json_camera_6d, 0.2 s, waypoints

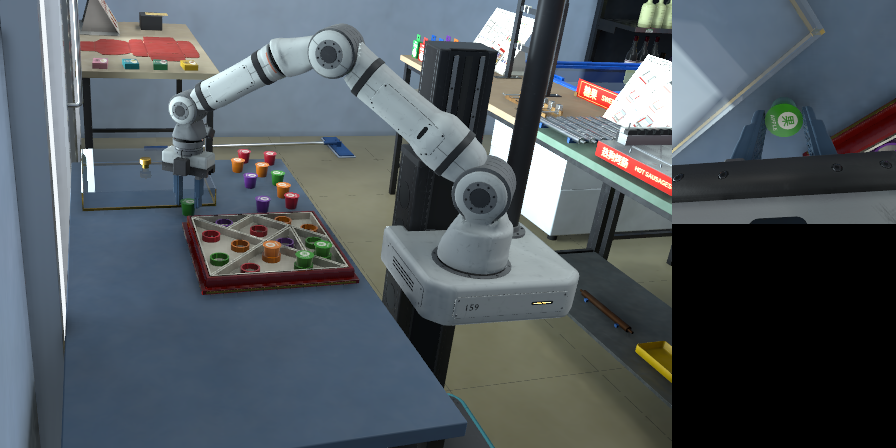R -343 -54 1690, -8 91 41, 96 18 -22, 37. Base. Camera 1478, 9 -91 -40
{"arm": {"position": [-0.343, -0.054, 1.690], "rotation": [0.271, -0.371, 0.888, 0.959, 0.185, -0.216], "gripper": 0.037}, "base": [0.000, 0.000, 0.000]}

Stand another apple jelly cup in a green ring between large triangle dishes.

{"arm": {"position": [-0.343, -0.057, 1.689], "rotation": [0.271, -0.371, 0.888, 0.959, 0.186, -0.215], "gripper": 0.031}, "base": [0.000, 0.000, 0.000]}
